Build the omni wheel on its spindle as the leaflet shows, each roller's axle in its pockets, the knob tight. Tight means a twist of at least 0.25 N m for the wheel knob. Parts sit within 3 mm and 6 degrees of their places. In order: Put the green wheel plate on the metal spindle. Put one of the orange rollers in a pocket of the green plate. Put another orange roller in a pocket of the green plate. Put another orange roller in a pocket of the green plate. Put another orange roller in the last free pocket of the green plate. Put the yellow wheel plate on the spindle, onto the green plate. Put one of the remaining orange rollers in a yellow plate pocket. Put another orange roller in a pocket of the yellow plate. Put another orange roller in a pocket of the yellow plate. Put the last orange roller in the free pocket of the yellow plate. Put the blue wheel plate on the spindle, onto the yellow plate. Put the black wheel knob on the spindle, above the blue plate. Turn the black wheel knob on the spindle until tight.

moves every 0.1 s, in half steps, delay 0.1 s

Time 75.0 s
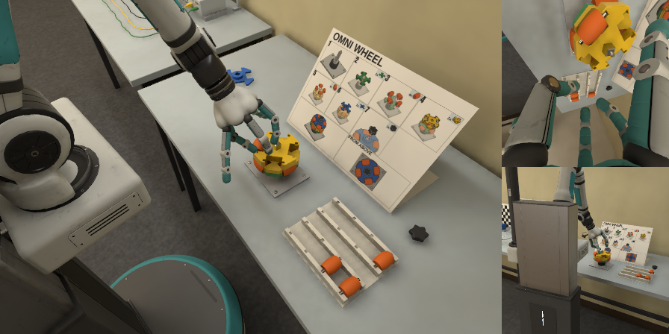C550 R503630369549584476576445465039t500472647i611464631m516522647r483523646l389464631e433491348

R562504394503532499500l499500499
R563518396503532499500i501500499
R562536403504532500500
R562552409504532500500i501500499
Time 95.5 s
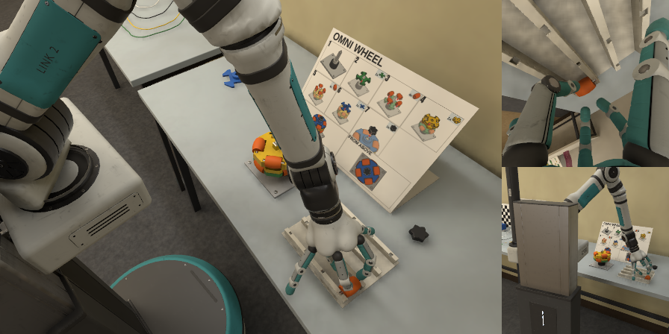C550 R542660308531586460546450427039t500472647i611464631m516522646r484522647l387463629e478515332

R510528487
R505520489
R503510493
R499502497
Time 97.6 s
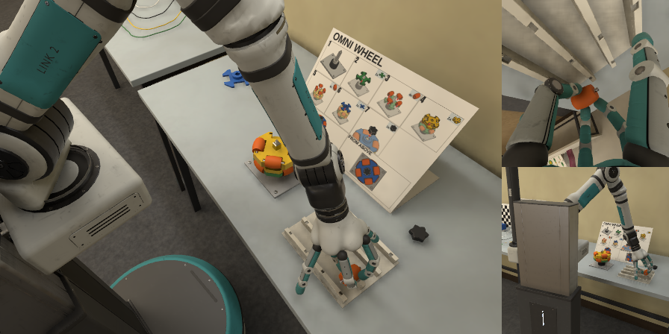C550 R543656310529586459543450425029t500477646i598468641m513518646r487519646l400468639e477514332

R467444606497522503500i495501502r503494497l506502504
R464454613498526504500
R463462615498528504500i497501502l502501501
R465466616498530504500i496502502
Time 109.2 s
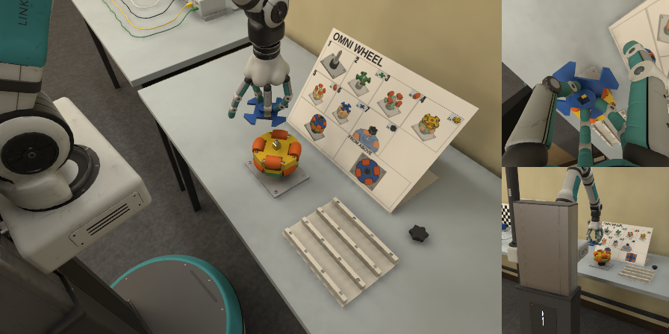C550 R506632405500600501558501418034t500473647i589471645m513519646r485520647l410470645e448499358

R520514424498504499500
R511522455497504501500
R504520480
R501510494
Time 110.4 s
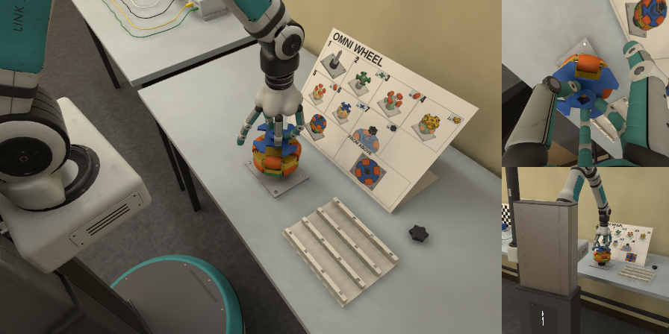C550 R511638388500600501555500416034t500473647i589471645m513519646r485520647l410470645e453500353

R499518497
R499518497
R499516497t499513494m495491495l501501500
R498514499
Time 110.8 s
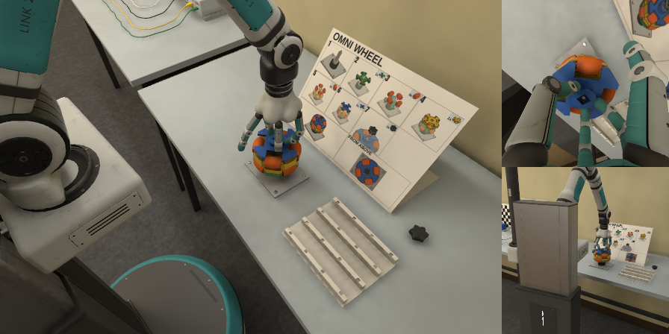C550 R511643388501600501556500417034t500473647i589471645m513519646r485520647l410470645e455501355

R498512499
hold
R499500497
hold
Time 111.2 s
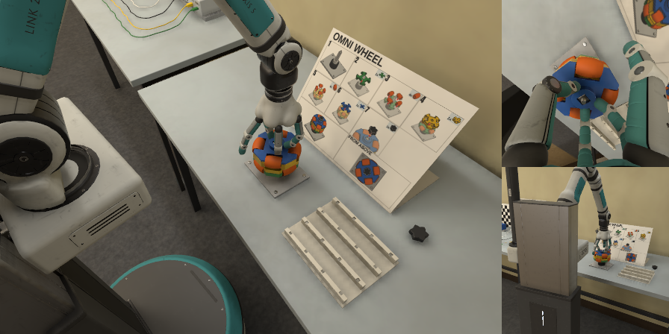C550 R511645388501600501556500417034t500473647i589471645m513519645r485520646l411471645e457502355

hold
Rt500507498m498495498r503494498
Rt500499500m500499500r500499500
Rm500501500r500501500
Rm500501500r500501500
Rt500500499m501501499r499501499
Rt500499500i502500499m501501500l498499499
R499484497t500495500i504499498m504504500r497504500l496499498
R502466496t500495500i514496493m504505501r497504500l488496493
R507442488503494493500t500497500i514495492m504505501l487496492
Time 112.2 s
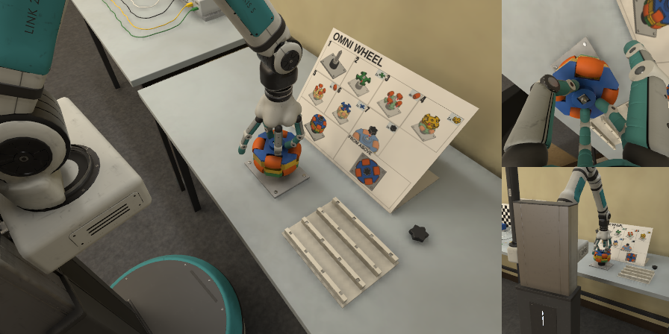C550 R511644388501600501556500417041t500470647i590471644m515522646r483523646l410471644e456502355

R518430475507488484500i513496491r499502500l484495489
R541446446509480475500i511497491l488496492
R565474421507474470500i509497493l491497493
R579502410499466471500l495498496
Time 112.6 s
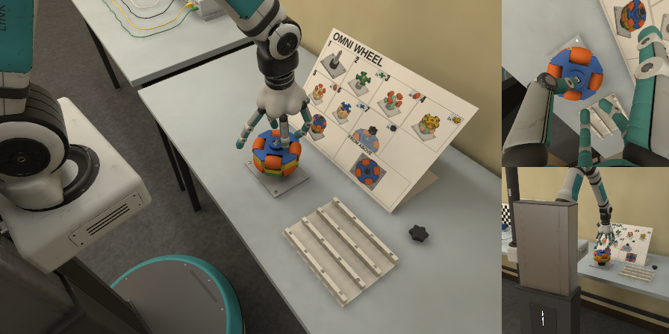C550 R516632382511599506563497422049t500466647i606465634m519526646r481526646l392465633e447496347

R581518409492458474500
R584526412485448480500l497499497
R586528418480442485500l498499498
R592530425476438490500
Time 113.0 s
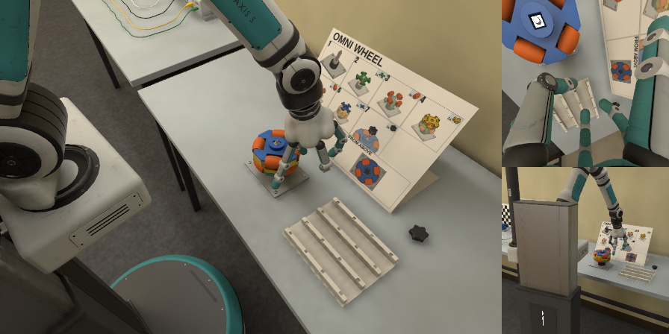C550 R534635364527596508582482445050t500466647i612463630m519527647r481526646l388464630e453497341

R600530430474436495500i500500499
R606528437474432504500
R607528444475432511500i501500499
R605528454479434513500
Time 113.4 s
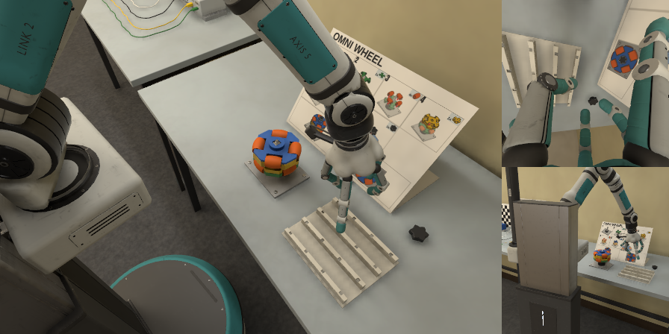C550 R555641349526596504596474493050t500466647i610464631m519527647r481526646l387463629e469507337

R602528462483438514500i502499498
R593526467488446517500i504499496
R583528471491456516500
R572536475494462515500
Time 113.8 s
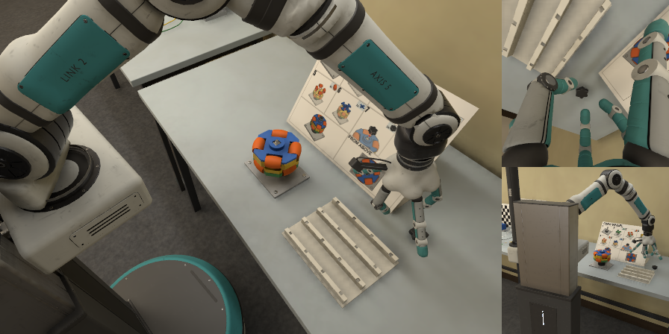C550 R577647340513599501591488539050t500466647i610464632m519527647r481526646l387463629e486526334

R564546478496466514500
R544546484498476510500
R520538494499484506500
R504520500
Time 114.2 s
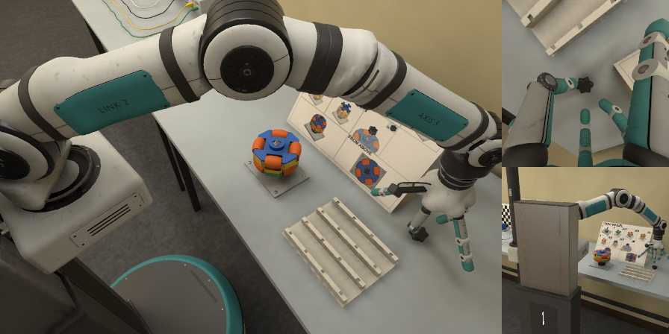C550 R590657336501600500580499561050t500466647i611464631m519527647r481526646l387463629e498549333

R500506500500498500500
hold
hold
hold
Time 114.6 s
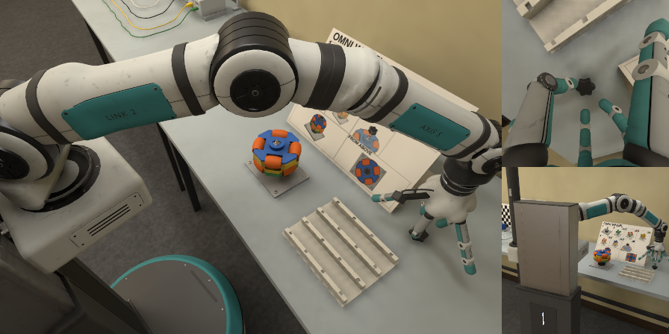C550 R591660335500600500577500564050t500466647i611464631m519527647r481526646l387463629e499554332

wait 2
R497496503
hold
R497496503
hold
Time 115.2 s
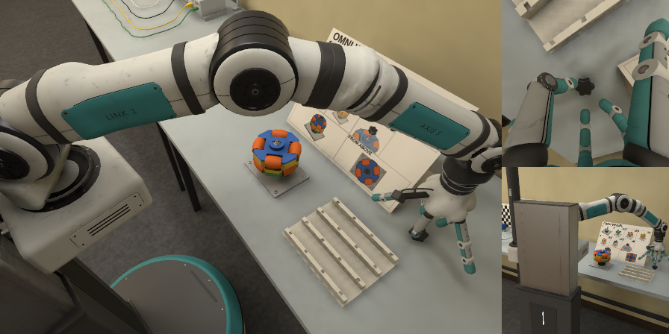C550 R591660336500600500577500563050t500466647i611464631m519527647r481526646l387463629e499554333

hold
R496510498
R495524496
R495536496
R499536497
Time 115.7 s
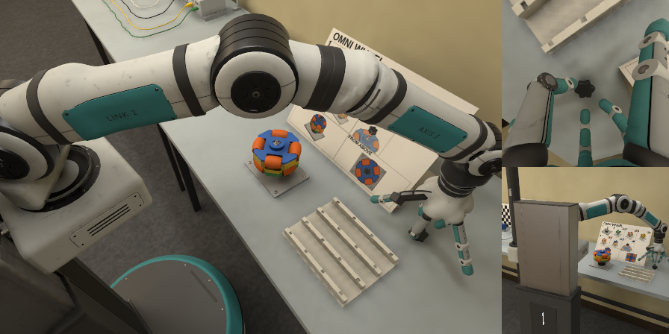C550 R591663336500600500577500563050t500466647i611464631m519527647r481526646l387463629e499555333

R498530499
R497518501
R496508500
hold
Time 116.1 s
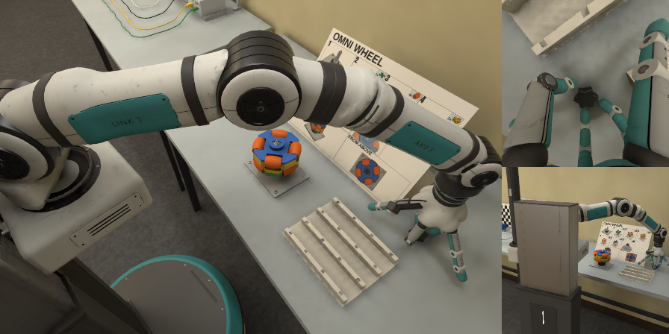C550 R591669335500600500577500563050t500466647i611464631m519527647r481526646l387463629e500560332

hold
hold
Rt500505499i502499498m498497500r502498500
Rt500508499m496494500r504495500
Rt500511500m495492500r506492500
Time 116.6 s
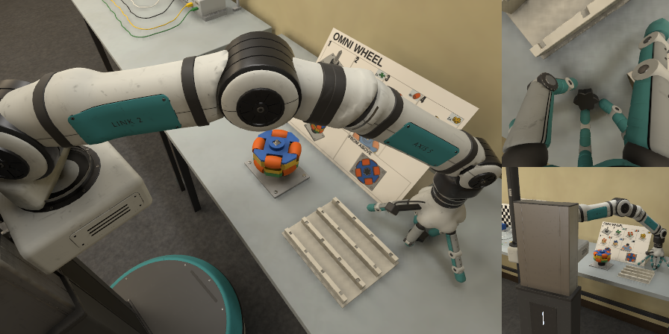C550 R591670335500600500577500563048t500467647i611464631m518526647r481526646l387463629e500560332

Rt500511500m494491500r507491500
Rt500501499m499498499r501499499
Rt500503496i499500500m498496497r502497497l502501502
Rt500507495i496501503m496494496r503495496l505502505
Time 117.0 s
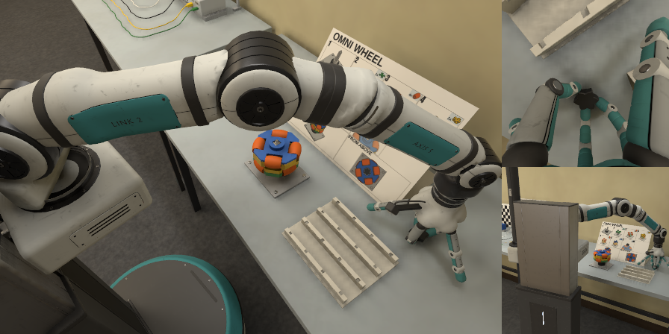C550 R591670335500600500577500563035t500475648i612464630m515521648r485521648l387463629e500560332

Rt500508496i494502506l507503506
R497488501i494502505m496495497l507502506
R497474501i496502503l506502505
R495452502500492500500i496501503l506502505
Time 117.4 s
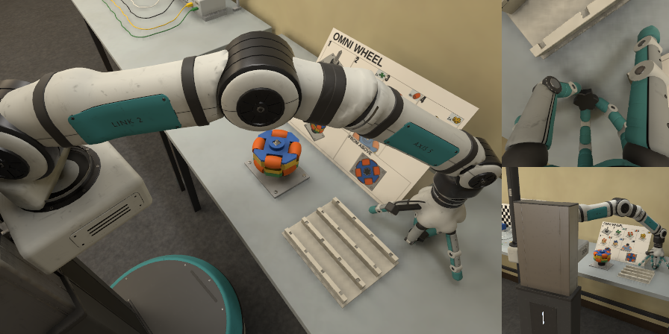C550 R591669335500600500577500563034t500475646i604466637m515520646r485521646l394466635e500559332

R486428503500478500500i497501502
R467412510500462500500i497501502
R441408520500446500500
R415420529500432500500i498501501l501500501
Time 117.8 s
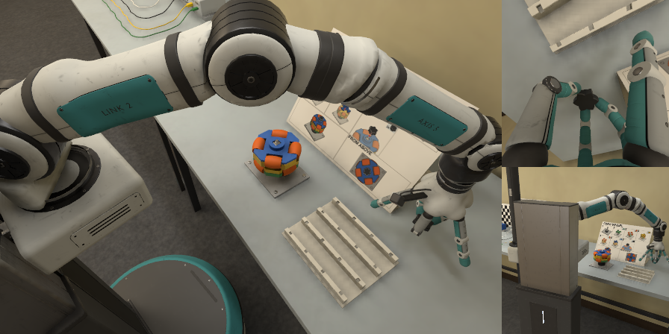C550 R588656336500600500567500575034t500475646i600468640m514520646r485520646l399467639e497546333

R400438535500422500500i497501501
R391458540499414502500
R388468543499410502500i496501502r503495498
R388472547499406502500i494502503
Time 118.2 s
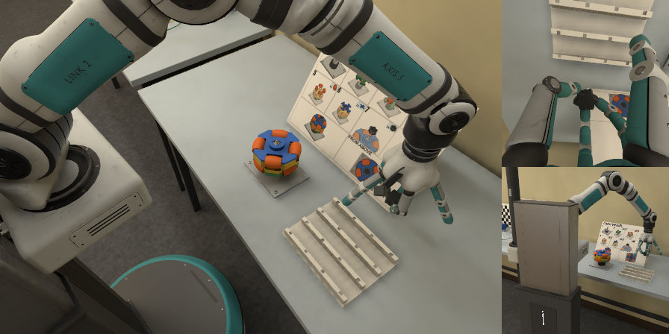C550 R568643343501600500516500599034t500475646i596469642m514520646r485520646l400467640e484522336

R391474555499404502500
R397474562499404502500
R401474568501404503500i497501501
R406474575501406503500
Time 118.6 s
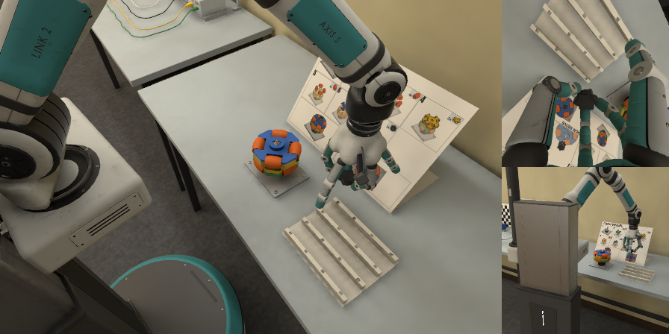C550 R545637355501600499448501586034t500475646i591471644m514520646r485520646l400467640e469508341

R412474582500410500500
R415478585500416500500
R418482588501422503500
R425494583501434503500
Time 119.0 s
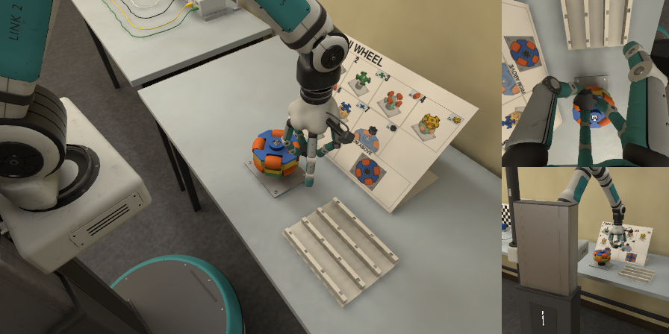C550 R526632372501600499406501535034t500475646i589471645m514520646r485520646l400467640e456499346

R436510570502448501500m498494497
R454524550502464501500
R476528525501478503500
R492522508502490501500
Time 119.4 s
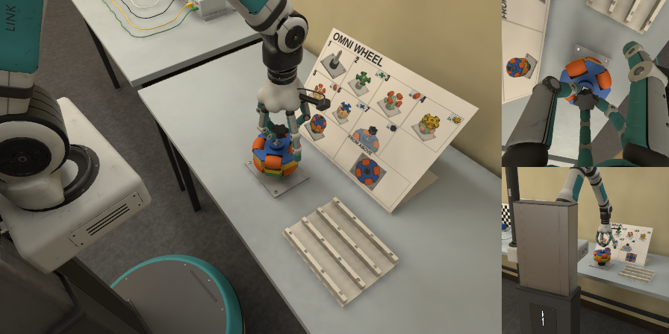C550 R512634387501600500400501495034t500475646i589471645m515520646r485520646l400467640e451498352

hold
hold
R499498497500500500500
hold
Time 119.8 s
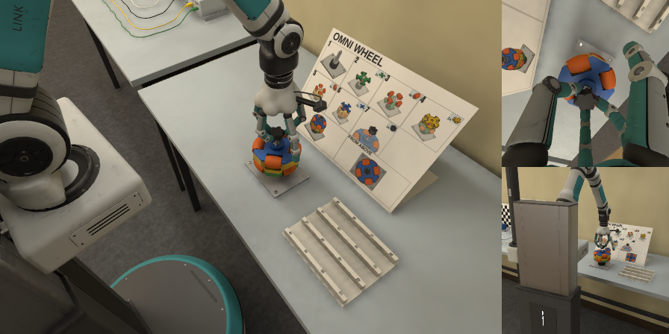C550 R511637389500600500400500490034t500475646i589471645m515520646r485520646l400467640e452499353

hold
hold
hold
R501500494
hold
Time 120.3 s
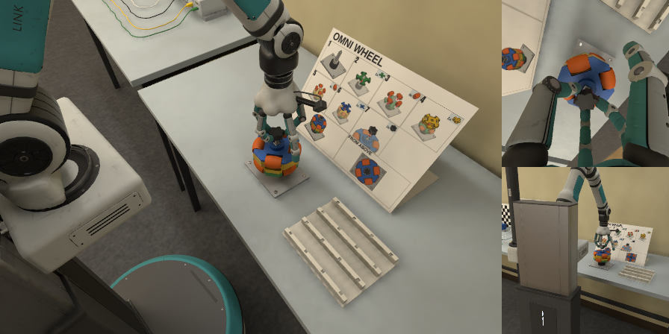C550 R511637389500600500400500490034t500475646i589471645m515520646r485520646l400467640e452499353

hold
hold
R500502500
R500506500
R499508497
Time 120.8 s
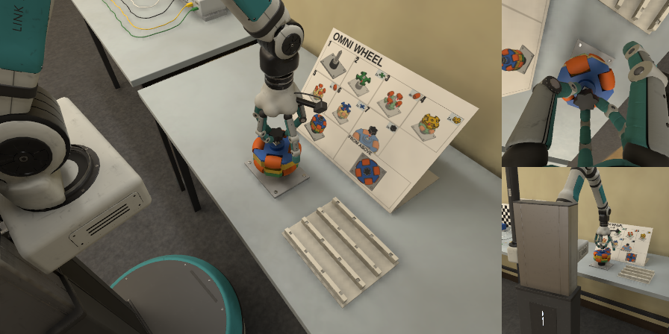C550 R511638388500600500400500490034t500475646i589471645m515520646r485520646l400467640e452499353

R499506497m497495498r503494497
R499506497
R499506497
hold
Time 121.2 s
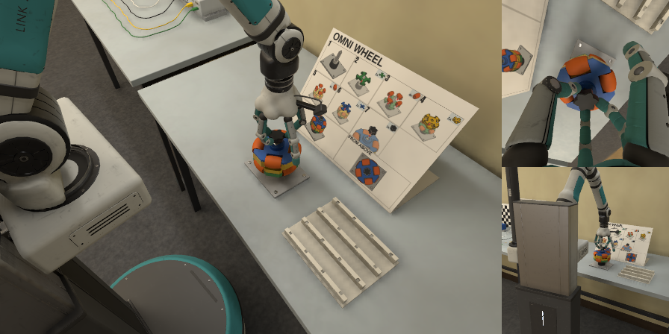C550 R511639388500600500400500490034t500475646i589471645m515520646r485520646l400467640e453500354

hold
R499500497500526500500
R499502497500556500500
R499500497501582498500
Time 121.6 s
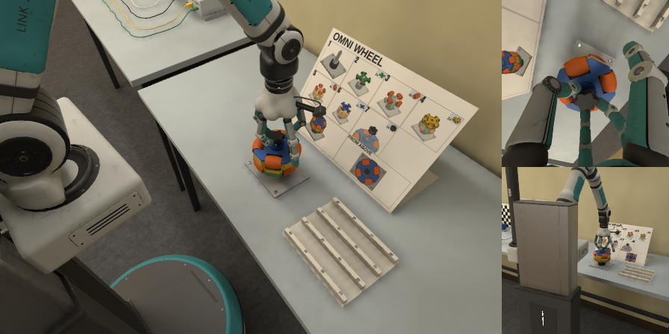C550 R511640388500600500400500497034t500475646i589471645m515520646r485520646l400467640e454500354

R499500497501598498500
R499500497500604500500
R499500497500604500500m496496498r501494498
R497500497500606500500
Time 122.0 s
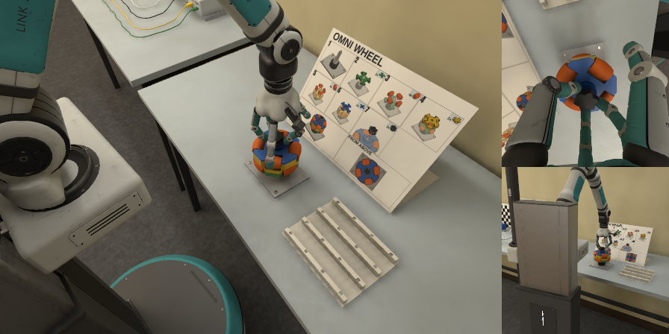C550 R511640388501600500420501560034t500475646i589471645m515520646r486521646l400467640e453500354

R497500497500606500500
R497500497502606501500
R498500499500604500500
R498500499500604500500
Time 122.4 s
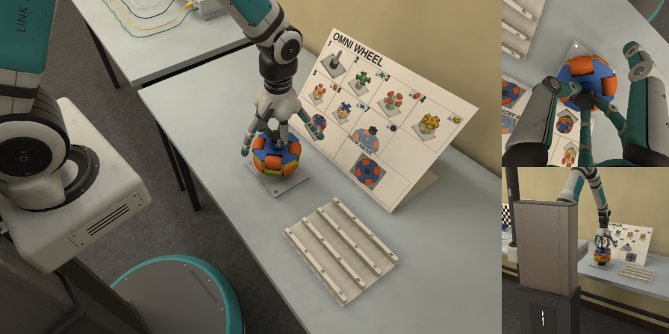C550 R511640388500600500486500599034t500475646i589471645m515520646r485520646l400467640e453500354

R498500499500606500500
R498500499500606500500
R498500499500606500500
R498500499501606498500
